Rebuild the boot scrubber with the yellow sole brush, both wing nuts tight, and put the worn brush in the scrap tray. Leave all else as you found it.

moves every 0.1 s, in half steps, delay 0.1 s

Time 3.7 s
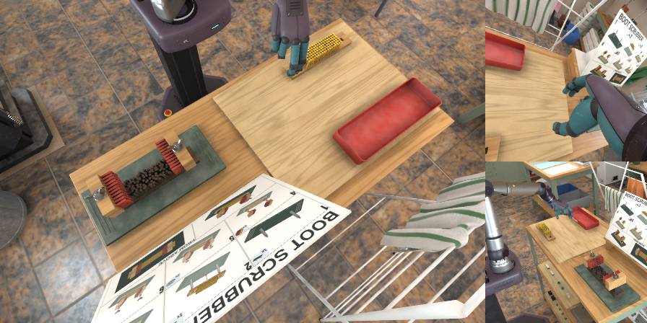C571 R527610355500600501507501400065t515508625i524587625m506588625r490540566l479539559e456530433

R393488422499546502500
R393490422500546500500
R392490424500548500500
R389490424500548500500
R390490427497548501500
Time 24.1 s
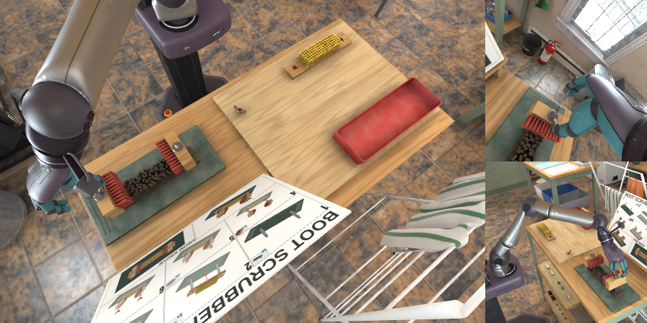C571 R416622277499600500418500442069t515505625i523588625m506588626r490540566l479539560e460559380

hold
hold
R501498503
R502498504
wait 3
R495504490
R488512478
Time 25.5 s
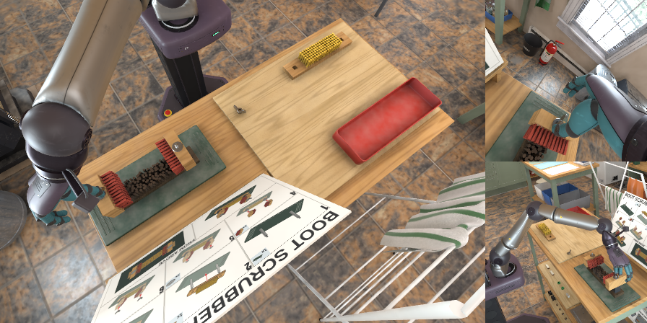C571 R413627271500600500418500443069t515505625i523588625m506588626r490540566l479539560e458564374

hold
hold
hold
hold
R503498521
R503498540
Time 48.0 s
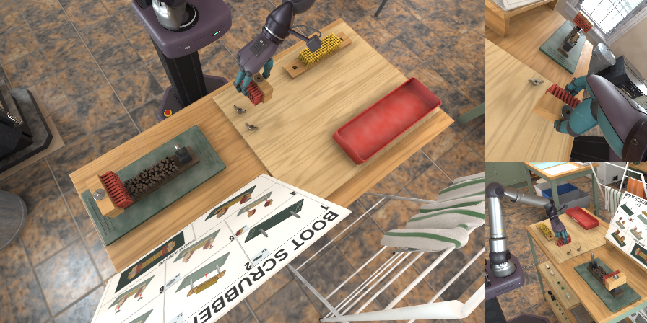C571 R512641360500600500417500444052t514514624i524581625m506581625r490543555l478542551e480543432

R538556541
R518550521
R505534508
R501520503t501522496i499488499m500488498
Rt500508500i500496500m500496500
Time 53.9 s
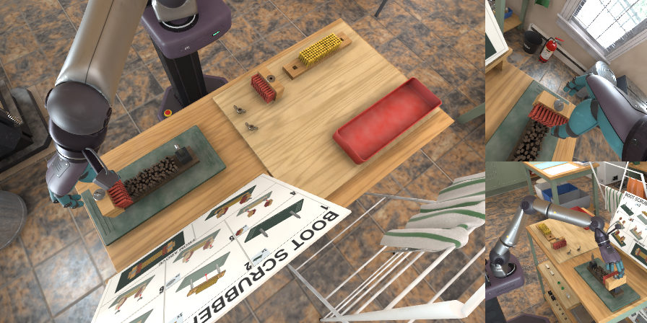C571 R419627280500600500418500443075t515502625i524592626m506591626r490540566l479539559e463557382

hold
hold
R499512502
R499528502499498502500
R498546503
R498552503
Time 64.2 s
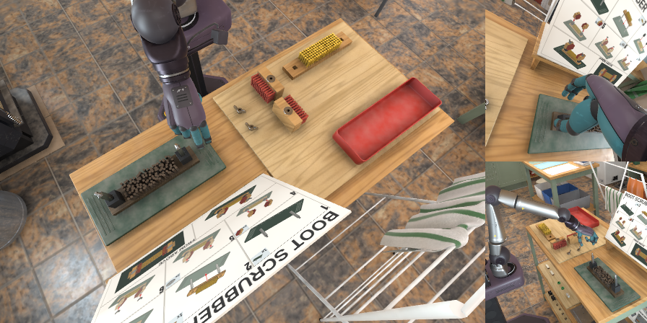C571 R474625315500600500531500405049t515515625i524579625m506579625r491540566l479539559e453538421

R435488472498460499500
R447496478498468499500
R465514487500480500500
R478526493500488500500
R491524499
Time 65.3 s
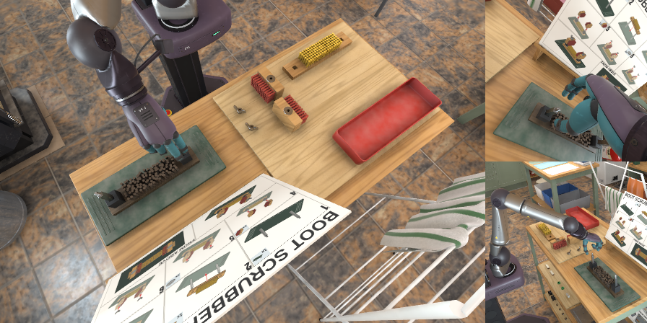C571 R460627308500600500557500418049t515515625i524579625m506579625r491540566l479539559e448541410

R500538504500502500500
R501558503
R501568503
R499574502500502500500
R499574502
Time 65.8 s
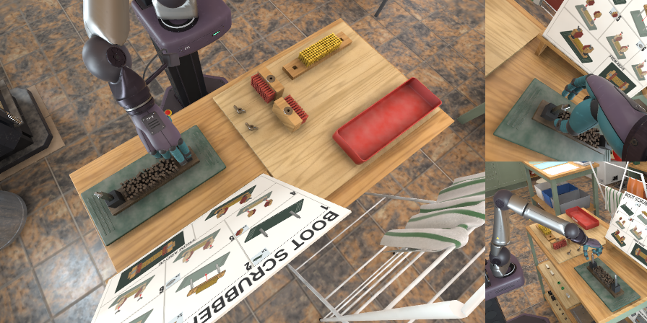C571 R460637309500600500557500418049t515515625i524579625m506579625r491540566l479539559e448542407

R498566503
R498554503t500506500i500495500m500495500
R501534503
R499518502t500506500i500495500m500495500
R499506502t500506499i500495500m500495500
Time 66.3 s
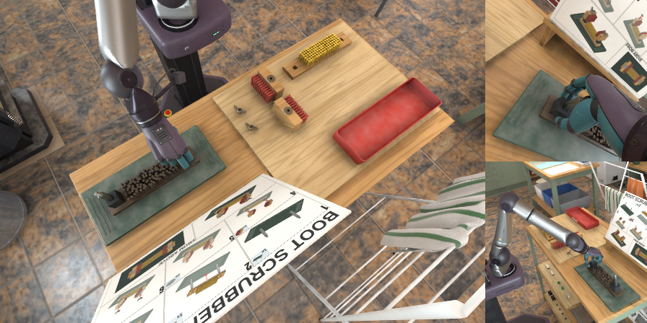C571 R460649309500600500556500417040t515520625i524574625m506575625r491540566l479539559e446545400

Ri500495500m500495500
Rt500505500i500495500m500495500
Ri500495500m500495500
Rt500499500i500499500m500499500
Rt501508498i500496499m500497499r500500499
Rt501517495i499493498m500494497r500500497l500500498
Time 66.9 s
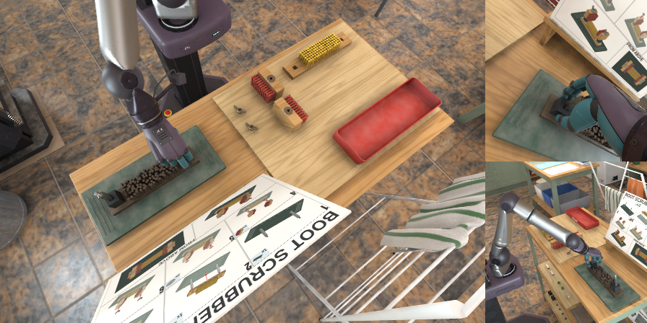C571 R460650309500600500556500417030t515524625i524569626m506569626r491540566l479539559e446545400

Rt502522493i499490497m500491496l501500497
Rt502520494r500500497
Rt502520494i499489497m499489497r500500497l501501497
hold
Rr500500497l500500498
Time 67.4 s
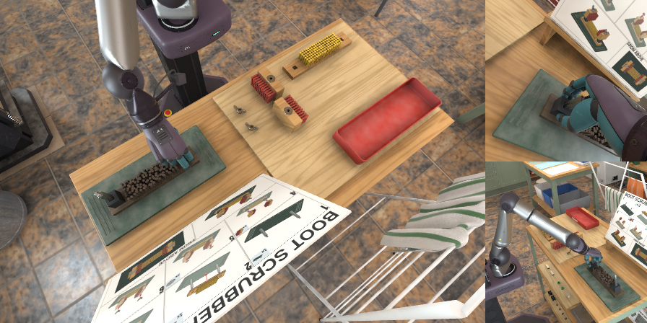C571 R460650309500600500556500417027t515526624i524568625m506568625r491540561l479539555e446545400

Ri498489497r499500497l500500498
R501498503
hold
Rr500501498l500501498
hold
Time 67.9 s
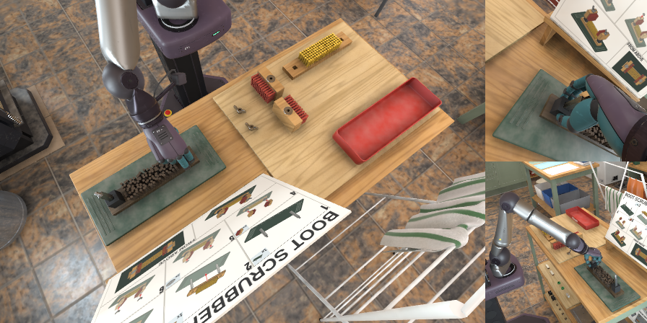C571 R460650309500600500556500417027t515526624i523568625m506568625r490540558l479540553e446545400

hold
R501476503r500502499l500501499
R501452503
R501426503
R501414503
R499408502
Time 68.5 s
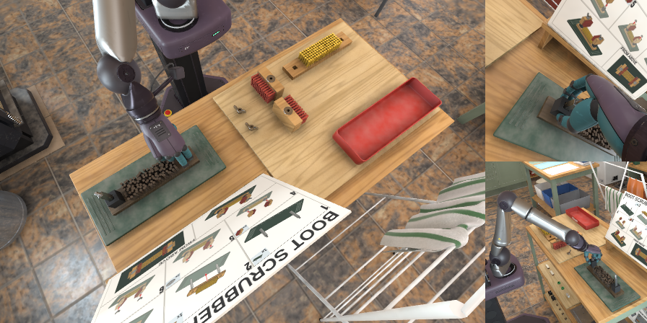C571 R460643309500600500556500417027t515526624i523568625m506568625r490542556l478541551e447543403

R499408502
R501408503
R505414503
R520434506
R544462509
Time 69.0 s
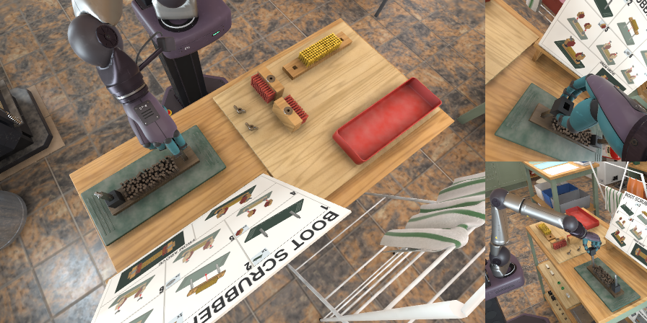C571 R460624309500600500556500417027t515526624i523568625m506568625r490542556l478541551e448540412

R575496513
R601522517
R617538521
R626542522
R629544521
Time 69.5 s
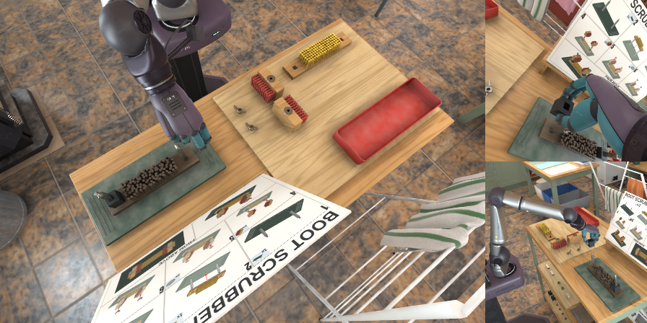C571 R477623312500600500556500417027t515526624i523568625m506568625r490542556l478541551e451540415

R631544522
R630544524
R629542521498498499500
R628542518
R630540512
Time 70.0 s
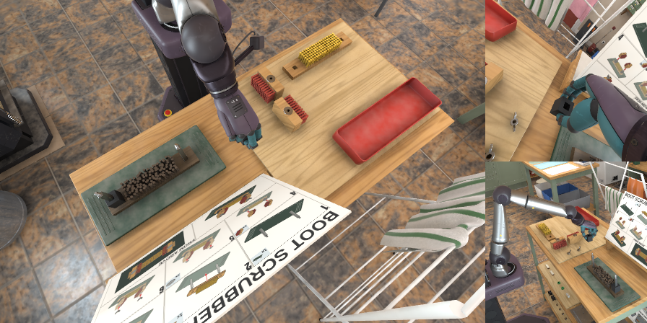C571 R505633317500600500556500417027t515526624i523568625m506568625r490542556l478541551e459541411

R632540506
R633538497
R632538490
R628538485
R614542485
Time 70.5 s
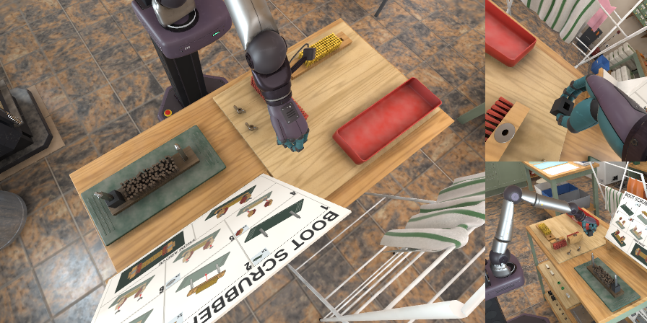C571 R534642317500600500557500418027t515526624i523568625m506568625r490542556l478541551e476548405

R596548488
R562552492
R534552496
R510536499
R502520501t501515496i499492498m500492497r500501500
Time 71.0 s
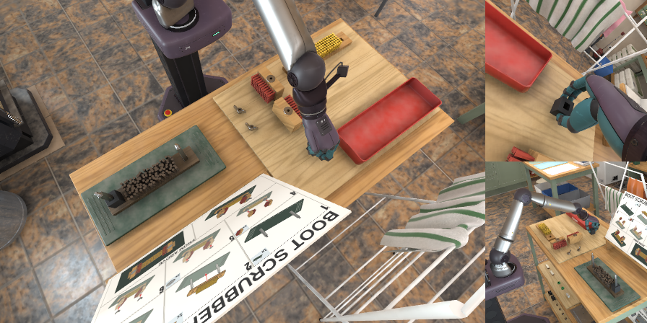C571 R554652315500600500557500418027t515526624i523568625m506568625r490542556l478541551e491558400

R497506501t500505499i500497499m500497499
Rt500499500i500501500m500501500r500499500
Rt500497500i500503500m500503500r500499500
R497500501t500496500i500505500m500505500
Rt500493500i500507500m500507500r500499504l500500503
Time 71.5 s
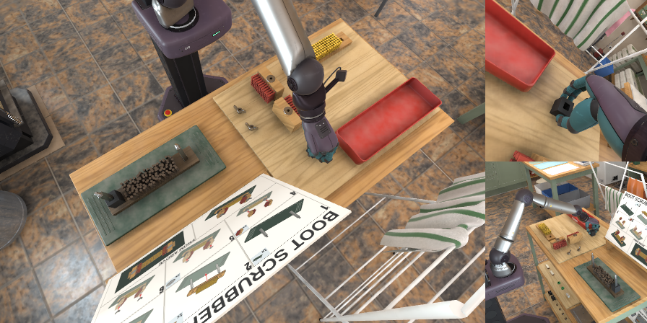C571 R554655315500600500557500418031t515524624i523569625m506570625r490542556l478541551e492559399

Rt500495500i500505500m500505500l500499503
Rr500499507l501498506
Rl500499504
Rr500500504l500500503
Rl500500502
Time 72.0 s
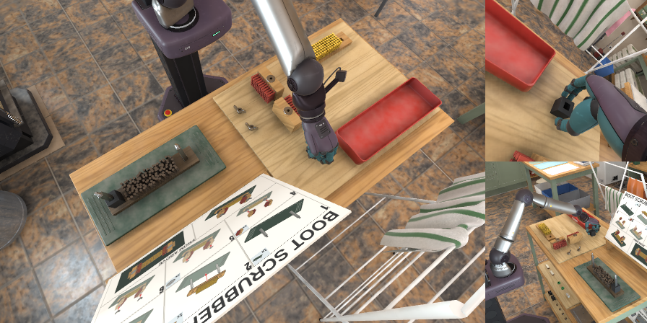C571 R554655315500600500557500418043t515518624i523576625m506576625r490540563l479539556e492559399

R496498500r500500502
hold
Rl500500501
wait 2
R497476501
R494454501t500497500i500503500m500503500e496486517
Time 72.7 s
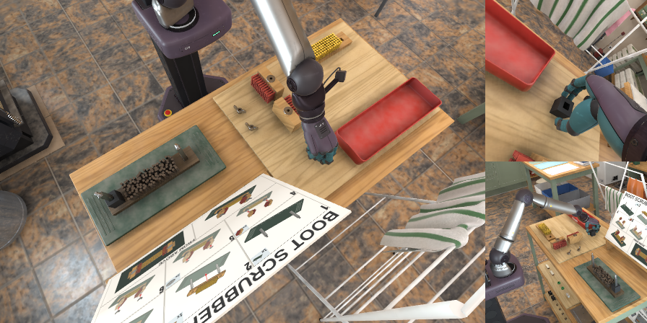C571 R554655315500600500557500418043t515518624i523576625m506576625r490540566l478540559e492559399

R482434503
R460434507
R426446512
R394460517
R374468522
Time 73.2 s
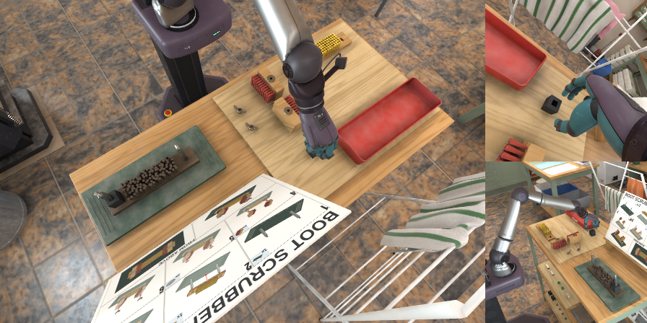C571 R548644316500600500557499418049t515515624i523579625m506579625r490540566l478540559e486553403

R367472522
R364470515
R364470505
R366466487
R368466472
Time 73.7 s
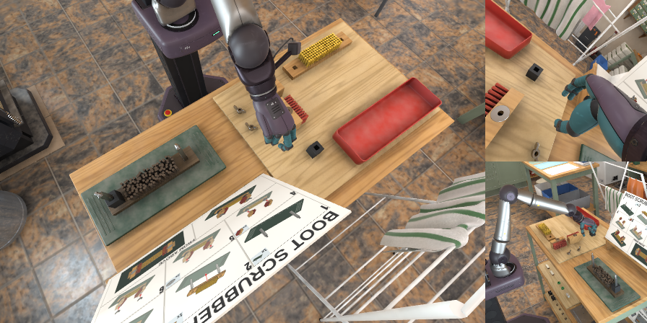C571 R520638319501600499557499418049t515515624i523579625m506579625r490540566l478540559e467543409

R369464459
R372464456
R372462451
R374464452
R372468451
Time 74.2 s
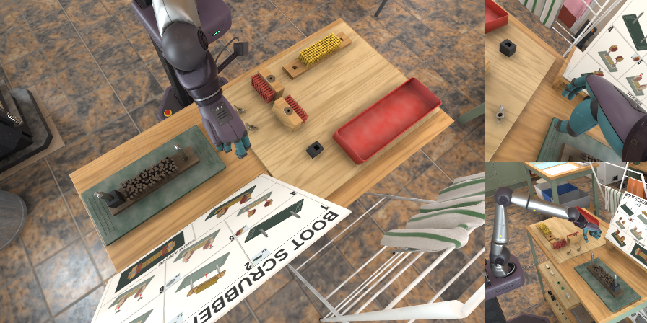C571 R492630310500600500557500418049t515515624i523579625m506579625r490540566l478540559e455541409

R372474451
R370478450
R369482449
R369488449
R369490452
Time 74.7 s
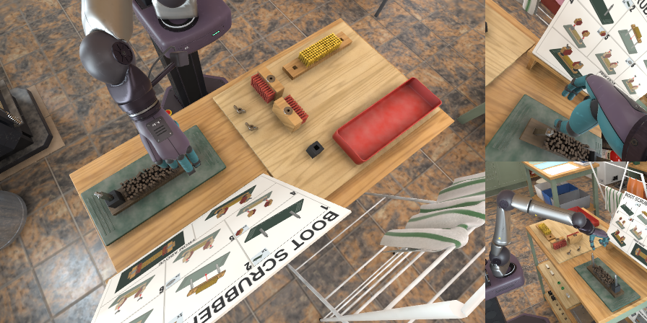C571 R465625299500600500557500418049t515515624i523579625m506579625r490540566l478540559e448543402

R369492452e464530446
R370492450
R370492450
R372492451
R382496458
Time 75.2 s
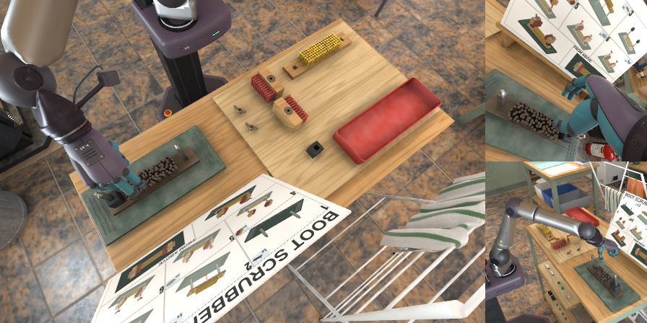C571 R437623287500600500557500418049t515515624i523579625m506579625r490540566l478540559e439550390

R402504463
R434518477
R463528488
R485524497
hold
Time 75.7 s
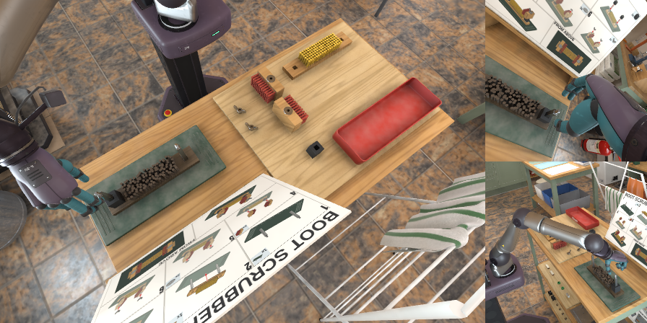C571 R417625279501600500557500418049t515515624i523579625m506579625r490540566l478540559e430559381

hold
R501500503
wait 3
R502498504
R504498505
hold
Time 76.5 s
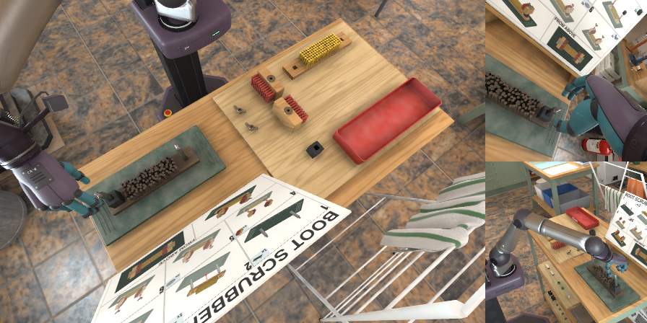C571 R417627279500600500557500418049t515515624i523579625m506579625r490540566l478540559e429559380

hold
hold
R501516503
R499538502
R499558502
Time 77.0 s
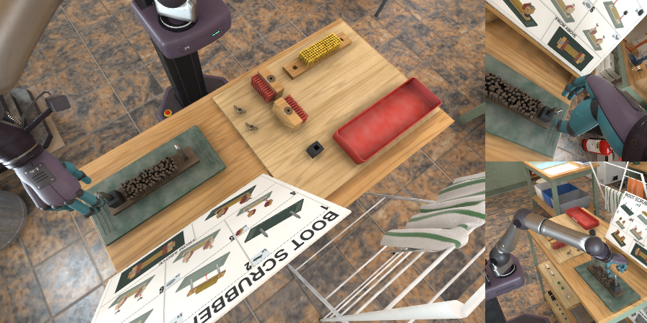C571 R417628279500600500557500418049t515515624i523579625m506579625r490540566l478540559e430559380

R499568502
R501568503
R501570503499500502500
R501562503
R501554503t500506500i500495500m500495500
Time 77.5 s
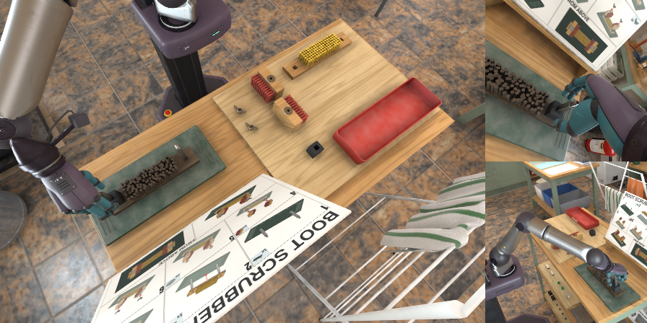C571 R417644279500600500557500418049t515515624i523579625m506579625r490540566l478540559e428562378

R501534503
R501518503i500495500m500495500
R502504501t500504500i500495500m500495500
Rt500503500i500495500m500495500
Rt500503500i500495500m500495500
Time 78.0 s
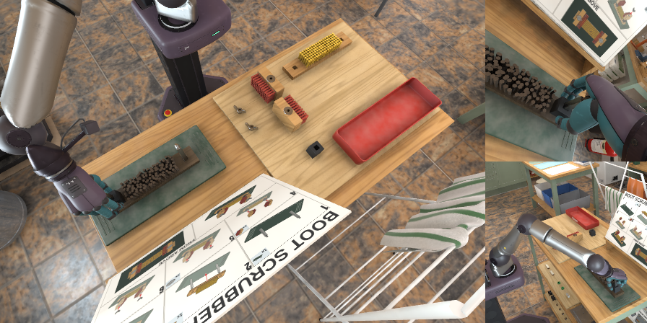C571 R417650279500600500557500418035t515522624i523571625m506572625r490540566l478540559e427564376

Rt500503500i500495500m500495500
Rt500504500i500495500m500495500
Rt501500500i501500500m500499500
Rt501508498i500497499m500497498r500500499l501500500
Rt501517496i499493498m500493497r500500497l501500498
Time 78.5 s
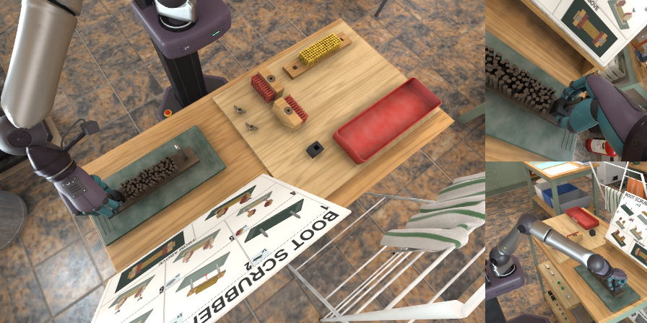C571 R417650279500600500557500418030t515522624i524568626m506567626r490540566l478540559e427564376

Rt501522494i498490497m500490496
Rr500500497l501500497
Ri499489497m500489496r499500497
R501494503l500500498
R501476503r500500497l500500498
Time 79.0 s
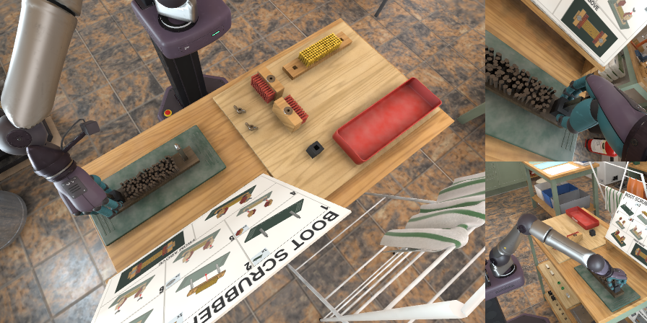C571 R417650279500600500557500418027t515525624i524567625m507567625r490540561l479540556e427564376

R501454503
R501430503t502521494r500501497l500501498
R501418503
R501410503
R501408503r500501498l500501498
